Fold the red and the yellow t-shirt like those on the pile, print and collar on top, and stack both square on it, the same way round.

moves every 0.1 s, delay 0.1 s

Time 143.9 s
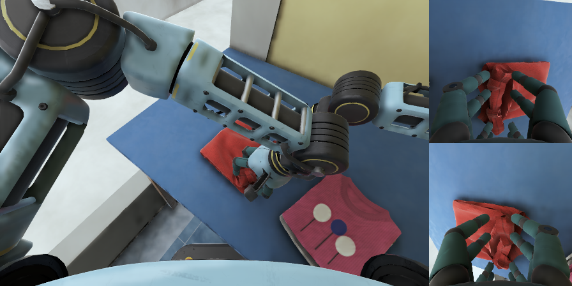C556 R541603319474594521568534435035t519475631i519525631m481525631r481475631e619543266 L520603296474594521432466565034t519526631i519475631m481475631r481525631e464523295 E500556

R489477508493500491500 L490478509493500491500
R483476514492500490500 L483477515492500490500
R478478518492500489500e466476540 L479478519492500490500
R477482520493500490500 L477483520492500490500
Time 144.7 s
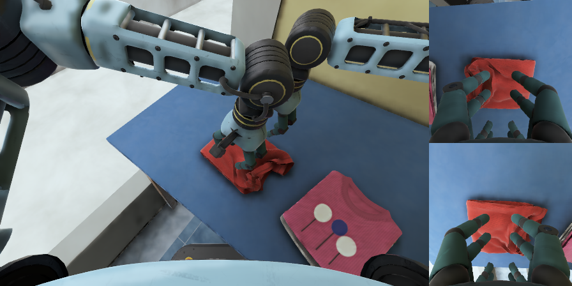C556 R531592329493600505572509432035t519475631i519525631m481525631r481475631e602532286 L510592306493600505428491569034t519526631i519475631m481475631r481525631e440521300 E500556

R479502519497500496500 L478502520497500496500
R480503519498500497500 L479503519497500497500
R481504518498500498500 L481504518498500498500
R482504517499500498500 L483505517498500498500
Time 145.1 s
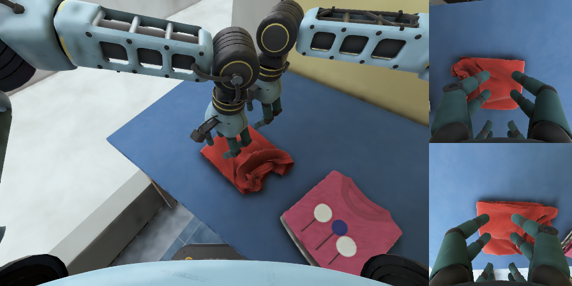C556 R525592336498600501573502431035t519475631i519525631m481525631r481475631e591531293 L503593313498600502428498569034t519526631i519475631m481475631r481525631e431524300 E500556

R484505515 L484505515
R489503510500500499500e483501508 L489504510
Re491497503
L498500501
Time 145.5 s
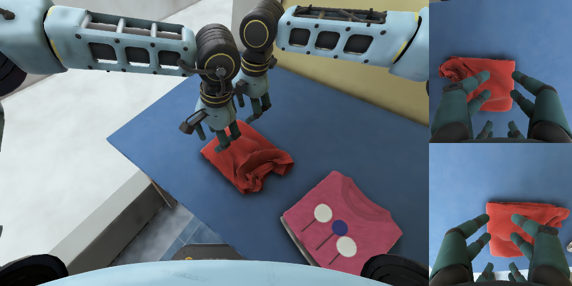C556 R520594340500600500573500431035t519475631i519525631m481525631r481475631e584532297 L499594318500600500428500569034t519526631i519475631m481475631r481525631e426526300 E500556

hold
R500500499
hold
R498502500499500499500t500503499i500497499m500497499r500503499 L498502500499500498500t500498500i500503500m500503500r500497500
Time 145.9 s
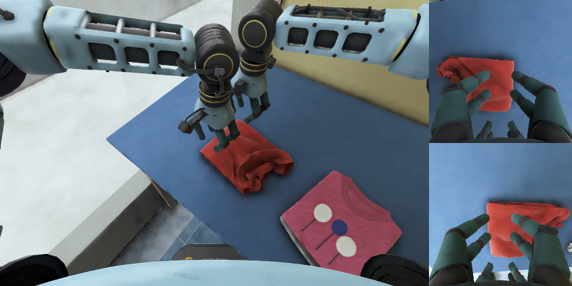C556 R520594341500600500573500431035t519475631i519525631m481525631r481475631e582531298 L498594318499600500428500569034t519526631i519475631m481475631r481525631e425526300 E500556

R496506502498500497500t500507498i500492498m500492498r500508498 L496506502498500496500t500494499i500509498m500509498r500491498
R494510504496500495500t500502500i500498500m500498500r500502500 L494510505496500494500t500498500i500504500m500503500r500497500
R491514506495500493500t500498501i500501501m500502501r500498501 L492513507495499493500t500501501i500498501m500498501r500502501
R490516507494500492500 L491515508494499492500t500502501m500496501r500504501
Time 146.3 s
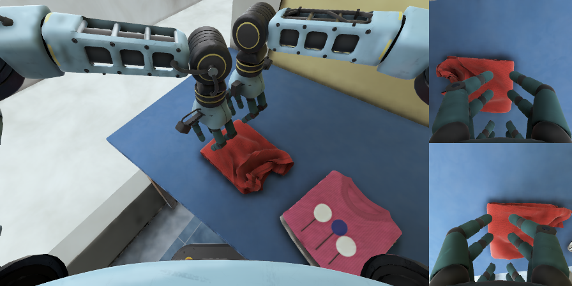C556 R518596342503600497573496432026t519479631i519521630m481521630r481479630e580532299 L497596319504600497428505569026t519522630i519480630m481480630r481520630e423528300 E500556

R490518507494500492500t500498500 L490518507494500492500
R491518506494500492500 L491518506494500492500
R493518505495500493500 L493518505495500493500i500499500
R495518503496500494500 L496518503496500494500
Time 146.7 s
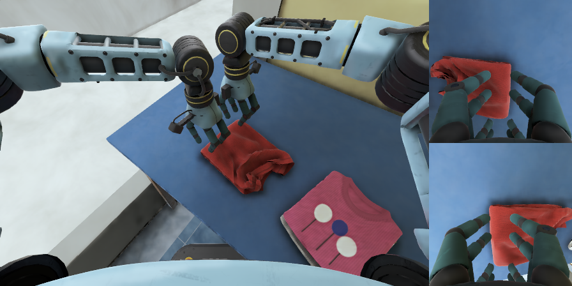C556 R516602344513599490572484432031t519476631i519523631m481524631r481476631e570535302 L495602322513599490428516568031t519524631i519476631m481476631r481524631e418534300 E500556

R498517501497500495500 L498517502496500495500
R499516499498500496500 L499516500497500496500
R500514499498500497500 L500514499498500497500
R501512499 L500512499499500498500
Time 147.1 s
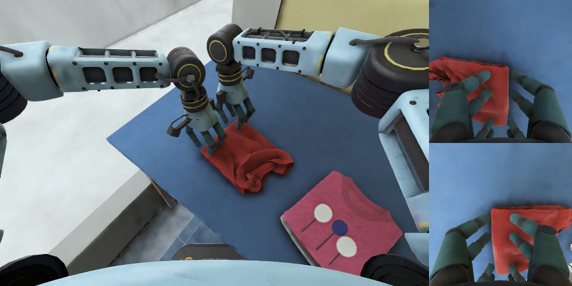C556 R515608345518597486571477433031t519476631i519523631m481524631r481476631e563539304 L494608322518597485430523567032t519524631i519476631m481476631r481524631e415539300 E500556

R501511499499500498500 L500511499499500498500
R501509499 L500509499
R500507499 L501507499
R500505498 L501505499
